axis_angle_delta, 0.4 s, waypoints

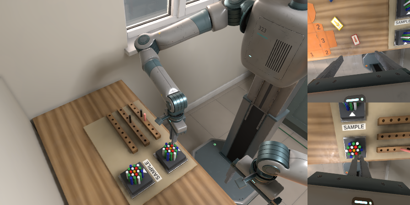R 520 -89 145, -1 0 -100, -21 -98 1, 11. L 529 295 272, 0 0 -100, 0 -100 0, 128. Base. Camera 944 355 1049, -39 -56 -73, -82 58 -1

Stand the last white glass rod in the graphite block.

right position: 0.0 0.0 -2.1; rotation: 0.51 -0.82 -0.25 0.1; gripper: 0.0
left position: 0.0 0.0 0.0
base: 0.0 0.0 0.0
